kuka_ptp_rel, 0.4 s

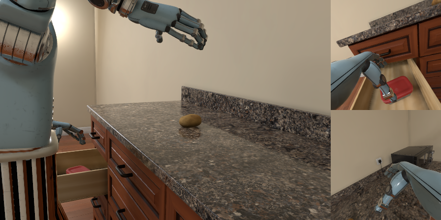R joints -16 147 55 143 -108 75 -5, 446 -129 1235, 58 50 -65, 65 -76 -2, 108, tips 16 23 126, 25 155 127, 7 155 127, -11 156 122, -28 156 103. L joints -34 24 42 90 94 -53 -46, 211 511 755, 11 -34 -93, -97 -26 -2, 108, tips 16 -24 126, 25 -154 128, 6 -154 127, -12 -155 122, -27 -154 105. Torso joints 413. Camera 46 -848 1182, 44 88 -19, 90 -44 3

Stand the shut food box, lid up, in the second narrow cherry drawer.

L: PTP_REL {A1 -0.63, A2 0.15, A3 0.18, A4 1.35, A5 -0.21, A6 -0.01, A7 1.24}
